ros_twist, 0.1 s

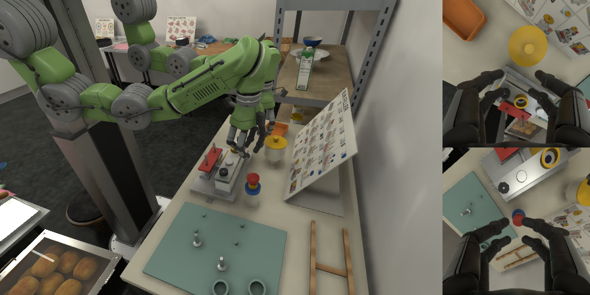R 559 -49 234, 1 0 -100, 48 88 0, 19, tips 19 -18 145, 18 17 145, -18 17 145, -18 -17 145. L 555 165 178, 1 0 -100, 55 -84 1, 51, tips 19 39 146, 18 -29 146, -18 -28 146, -18 31 146. Camera 682 -530 633, -31 72 -62, 93 35 -5

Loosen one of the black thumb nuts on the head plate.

right_twist: {linear: {x: -0.100, y: 0.002, z: -0.036}, angular: {x: -0.01, y: 0.00, z: -1.88}}
right_gripper: {position: 0.020}
right_thumb: {thumb_x: 0.000, thumb_y: -0.047, thumb_z: 0.023}
right_index: {index_x: 0.000, index_y: 0.061, index_z: 0.023}
right_middle: {middle_x: 0.000, middle_y: 0.062, middle_z: 0.023}
right_ring: {ring_x: 0.000, ring_y: -0.062, ring_z: 0.023}
left_twist: {linear: {x: -0.117, y: -0.022, z: -0.015}, angular: {x: -0.04, y: 0.04, z: -1.91}}
left_gripper: {position: 0.034}
left_thumb: {thumb_x: 0.000, thumb_y: -0.031, thumb_z: 0.000}
left_index: {index_x: 0.000, index_y: -0.035, index_z: 0.000}
left_middle: {middle_x: 0.000, middle_y: -0.035, middle_z: 0.000}
left_ring: {ring_x: 0.000, ring_y: -0.025, ring_z: 0.000}
